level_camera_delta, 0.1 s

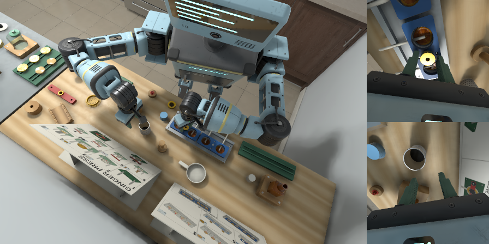R -159 786 383, 0 100 0, -50 0 -87, 46. L 77 832 383, 0 100 0, -86 0 -50, 38. Base. Camera 888, 7 89 44, 100 -8 0

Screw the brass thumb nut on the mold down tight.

R500499500 L500499500500447500500 B500500500
